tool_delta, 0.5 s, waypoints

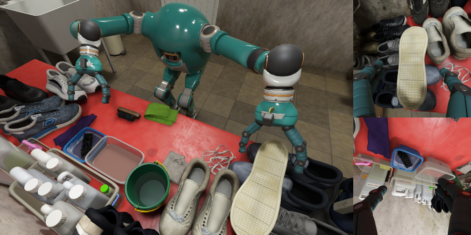R -331 410 425, -9 70 -71, 99 10 -3, 105, tips 0 -62 145, 12 61 147, -12 60 147. L 232 397 185, 0 81 -58, -74 40 55, 118, tips 0 68 146, 12 -67 146, -12 -67 146. Camera 611, -2 78 62, 100 2 0

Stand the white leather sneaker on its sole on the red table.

R500500500500500500501t500500500i500500500m500500500 L500501568497507497484t500494500i500510500m500510500
